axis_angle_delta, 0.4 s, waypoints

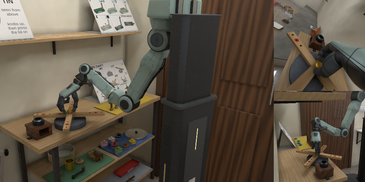R 542 302 920, 1 0 -100, 14 99 0, 36, tips 20 28 149, 31 83 150, 8 83 150, -13 48 79. Base. Camera -822 855 1504, 75 -59 -30, -61 -79 2

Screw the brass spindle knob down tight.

position: 0.0 -0.1 0.0; rotation: -0.01 0.01 1.00 23.3; gripper: 3.0; thumb: -0.1 0.1 0.0; index: 0.0 -0.7 0.1; middle: 0.0 -0.7 0.0; ring: 0.0 0.0 0.0
base: 0.0 0.0 0.0
